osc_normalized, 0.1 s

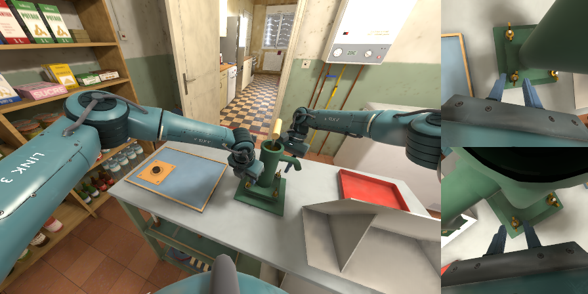R 554 -238 106, -22 23 -95, 67 74 2, 36. L 492 -95 105, 23 -23 -95, -65 -76 2, 35. Base. Camera 117 1 525, 80 1 -59, 2 -100 0

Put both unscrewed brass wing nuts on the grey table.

[0.000, 0.000, 0.000, 0.000, 0.000, 0.000, 0.35, 0.000, 0.000, 0.000, 0.000, 0.000, 0.000, 0.36, 0.000, 0.000, 0.000]
